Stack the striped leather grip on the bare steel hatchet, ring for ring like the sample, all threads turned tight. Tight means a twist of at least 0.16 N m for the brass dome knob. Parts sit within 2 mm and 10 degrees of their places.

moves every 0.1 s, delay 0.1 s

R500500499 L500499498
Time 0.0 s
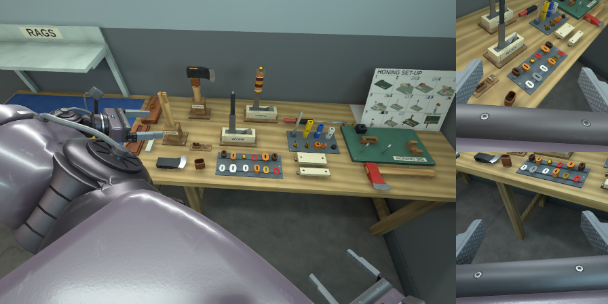C552 R558643276457542580589504545110e594579152 L440616368579542545554490416110e398519302 E545552

B501500503
R500499498 B504500510
L500499499 B509500519
B514499529
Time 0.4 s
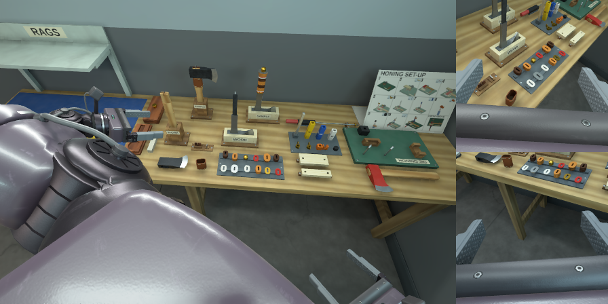C552 R559643276458542580589503545110e594579151 L441616368579542545554489416110e399519303 E545552

B518499538
B522499546
B525500554
R500500500 B528500561
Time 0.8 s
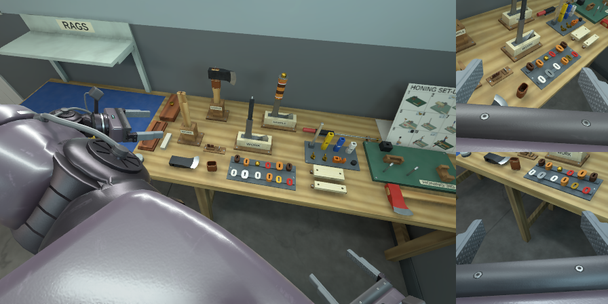C552 R559643276458542580589504545110e592579149 L441616368579542545554490416110e399519303 E545552

B530500566
B532500570
B534500574
B535500577
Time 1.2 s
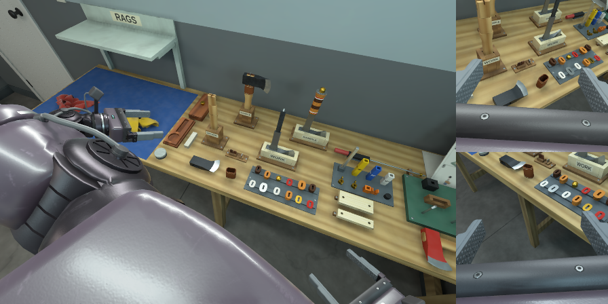C552 R559643276457542580589504545110e591579148 L441616368579542545554489416110e399519303 E545552

B536501579
B536501578
B536500577
B535500575
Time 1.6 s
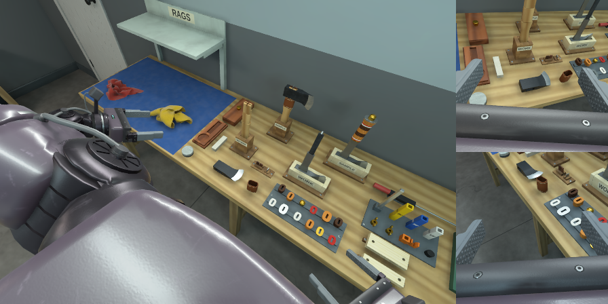C552 R558643276457542580589504545110e590579148 L440616368579542545554490416110e398519303 E545552

B533500572
B531500567
B528500562
B525500555
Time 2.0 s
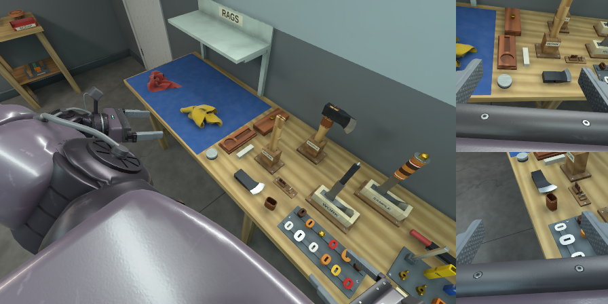C552 R558643276457542580589504545110e591579148 L440616367579542545554489416110e398519303 E545552

B522500548
B519500540
B514499531
B510499521
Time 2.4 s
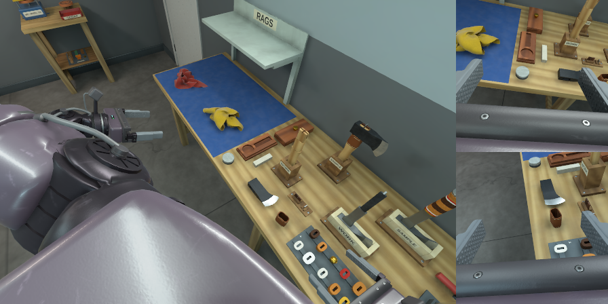C553 R558643275457542580589504545110e592579150 L440616367579542545554489416110e398519302 E545552

B505500512
hold
hold
hold
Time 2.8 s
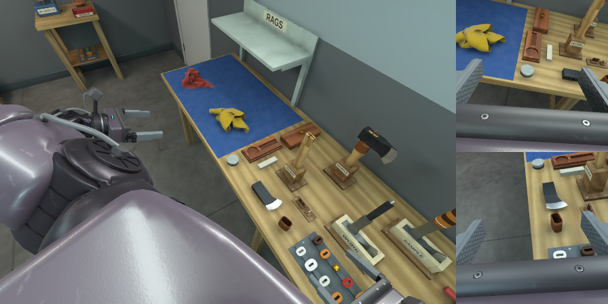C552 R558643275457542580589504545110e594579152 L440616367579542545554489416110e398519301 E545552

hold
hold
R501501499 L501501499
R500507498e500507500 L500506498e500507500
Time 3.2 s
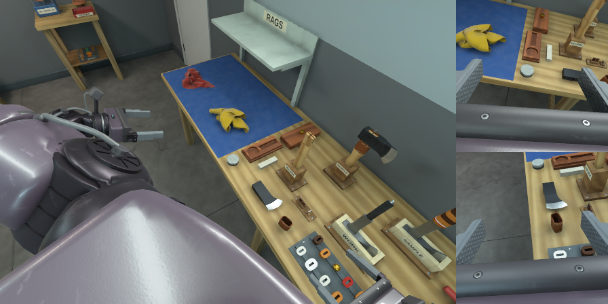C552 R559643276458542580589504545110e594579152 L441616368579542545554489416110e398519302 E545552

R499515498e500516500 L499514498e500515499
R499521498e500521500 L499520498e500521500
R500524499e499524501 L500524499e499524502
R500523499e499523501 L500523499e499524503
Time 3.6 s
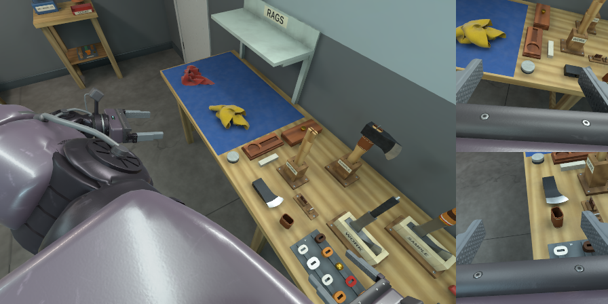C552 R558644276457542580589504545110e594578152 L440617367579542545554489416110e398518302 E545552

R500521499e500520500 L500520499e500521501
R500518499e501519500 L500518498e500519499
R500513498e501516499 L500513498e501515496
R500506498
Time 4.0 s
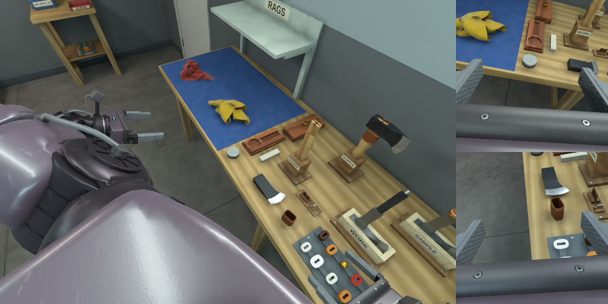C552 R558644276457542580589504545110e594579152 L441617367579542545554489416110e398519302 E545552

hold
hold
hold
hold
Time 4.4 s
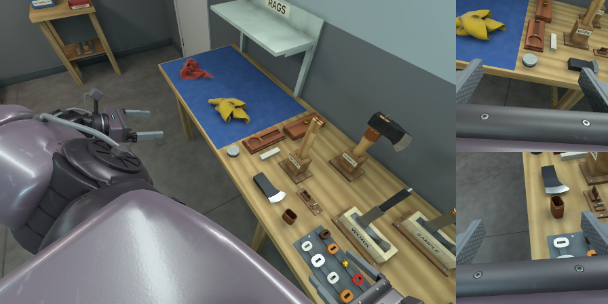C552 R558643276458542580589504545110e594579152 L441616367579542545554489416110e398519302 E545552

E498500
E483500
E456500
E422499
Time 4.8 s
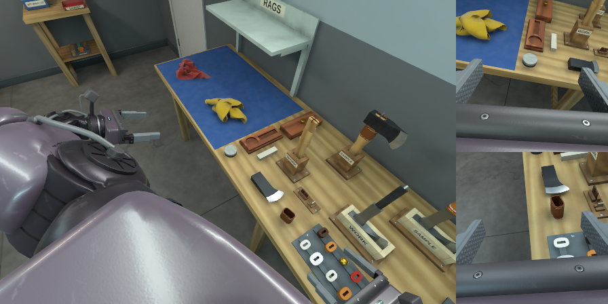C552 R557643278454542578587504549110e597579156 L435616365577542548557489419110e395519298 E543552

E391499
E371499
E363499
E370499
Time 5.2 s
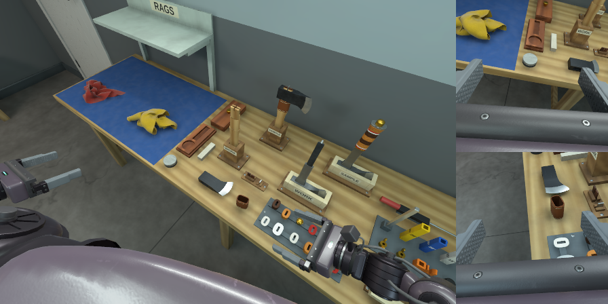C552 R530643300424542549556504583110e621579210 L382616323546542578588489453110e377519245 E516552

E390499
E421499
hold
hold
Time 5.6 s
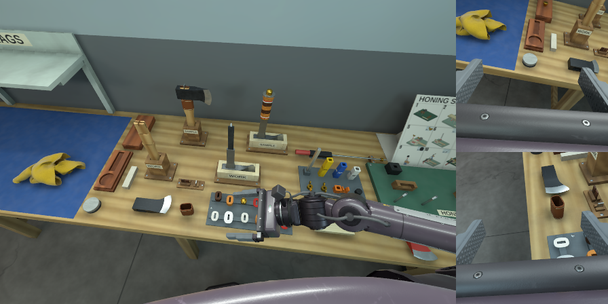C552 R499643308410542513516504599110e620580264 L355616267510542590599489494110e383519193 E491552

hold
hold
hold
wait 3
R505506501500499496500
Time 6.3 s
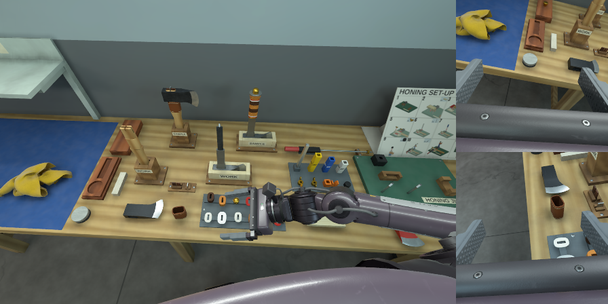C552 R494643308410542507509504600110e618580272 L354617257503542591599489501110e386519186 E487552

R513517504499498490500
R524528509499498483500
R535535514499497477500
R544535517500497473500e497495514
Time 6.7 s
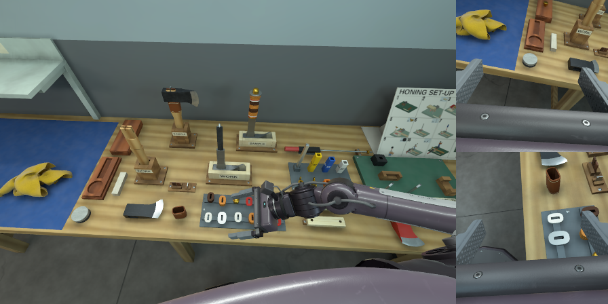C552 R501653311419559504507503600110e617579274 L353617257503542591599489501110e386519186 E487552

R550530520500498473500e497494514
R550522519500498475500e498495512
R541513515501499481500e498495509
R526506509501499488500
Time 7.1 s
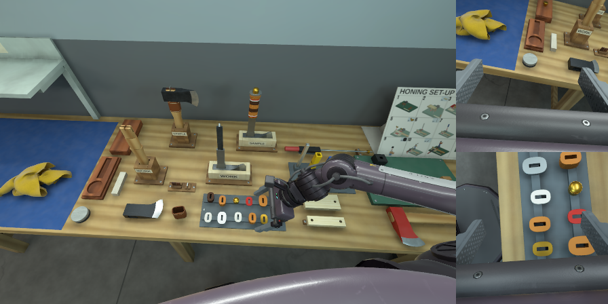C552 R522664319447585502504501600110e616576279 L353616257503542591599489501110e387519186 E487552

R511502503
R502500500500500499500
hold
hold
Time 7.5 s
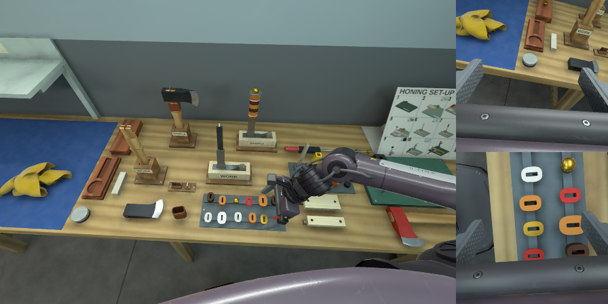C552 R527665321454589502504500600110e616576280 L354616257503542591599489501110e387519186 E487552

hold
hold
hold
R501499498
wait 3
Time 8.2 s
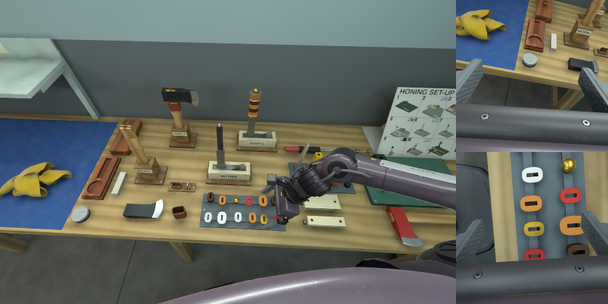C552 R527665321454589502504500600110e616576280 L354616257503542591599489501110e387519186 E487552

R501505499500500500460
R502509499500500500460
R502511499500500500460
R502511499
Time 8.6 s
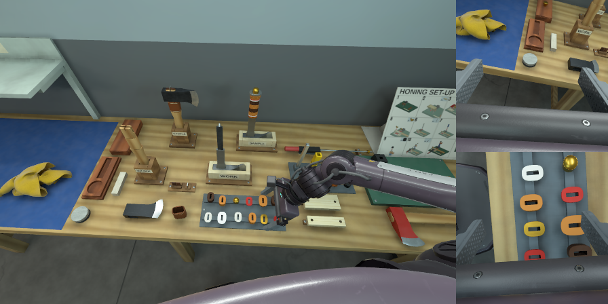C552 R527668321454589502504500600110e616576280 L354616257503542591599489501110e387519186 E487552

R502510499500500500460
R502510499500500500461
R502510499
R502510499
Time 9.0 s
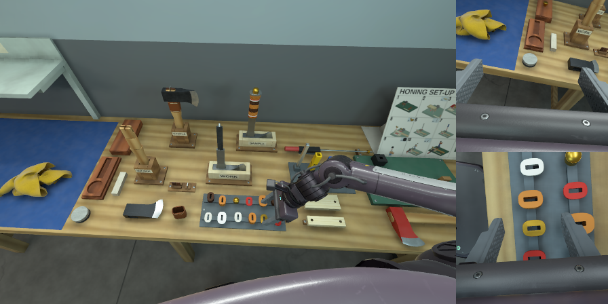C552 R527672321454589501504500600064e615579280 L354616257503542591599489501110e387519186 E487552

R502511500
R502511499
R501511499
R501512499
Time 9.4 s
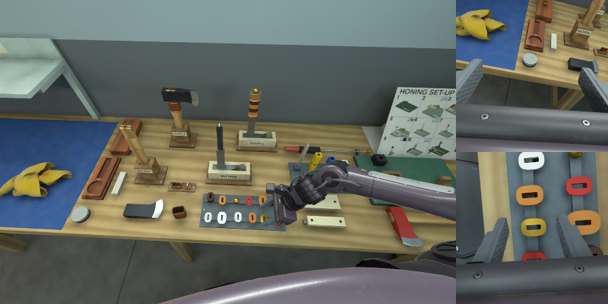C552 R528678321454589501504500600054e614581280 L354616257503542591599489501110e387519186 E487552

R501514499
R501515499
R501515499500501500500
R501513500
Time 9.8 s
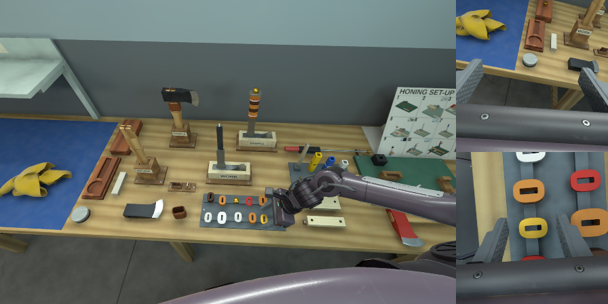C552 R528684321454589502504500600054e612584280 L354616257503542591599489501110e387519186 E487552

R501507500
R501502499
hold
R501499499501500500476
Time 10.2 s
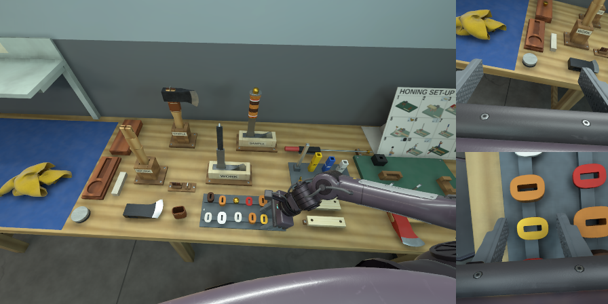C552 R528687320454589502505501600054e611586280 L354616257503542591599489501110e387519186 E487552

R501499500
R501500500500500500500
hold
hold
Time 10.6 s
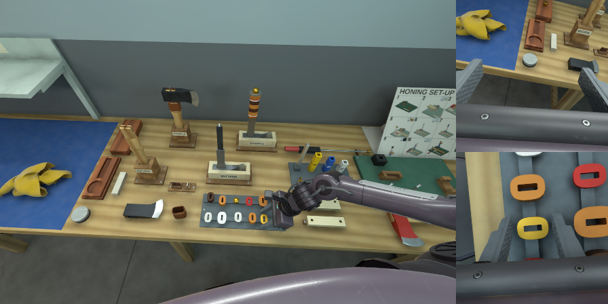C552 R528687321454589502505500600037e611586280 L353616257503542591599489501110e387519186 E487552

hold
R500497500
R500487500
R499477501500502500500
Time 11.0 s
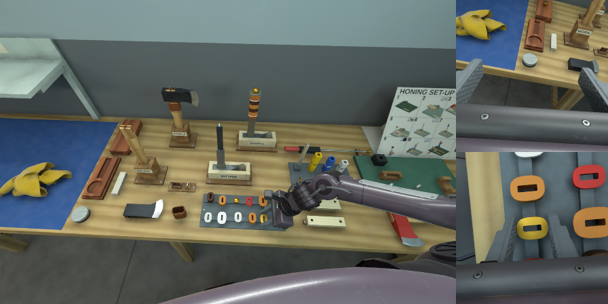C552 R528686321454589502505500600035e611586280 L354616257503542591599489501110e387519186 E487552

R495470504500507500500
R490467509500512500500
R486465513500516500500
R485464514500518500500
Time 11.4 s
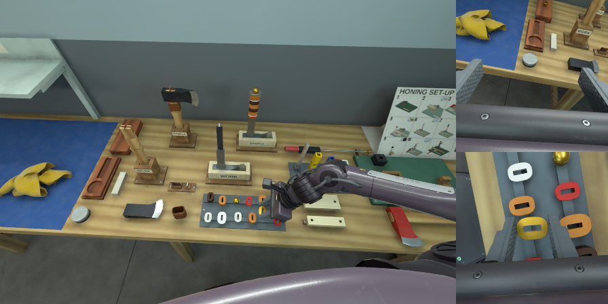C552 R524673324455589508518500598035e613581280 L353616257503542591599489501110e386519186 E487552

R484463515500518500500
R484463514500518500500
R484462514500519501500
R485462514500519501500
